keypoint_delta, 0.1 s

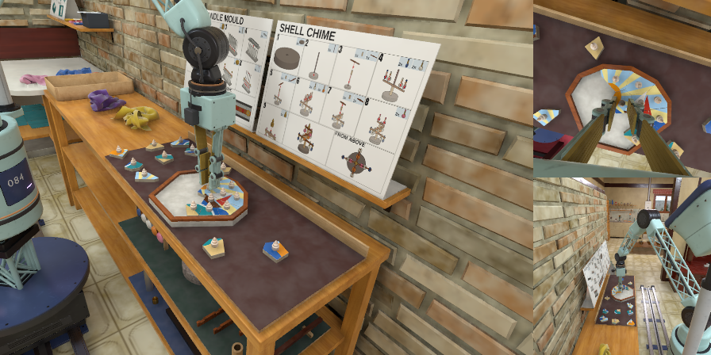R -127 449 801, 0 100 1, 75 0 -67, 27. Base. Camera 522, 3 48 88, 100 -7 0

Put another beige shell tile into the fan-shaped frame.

R500475512503500503503501503 B500500500
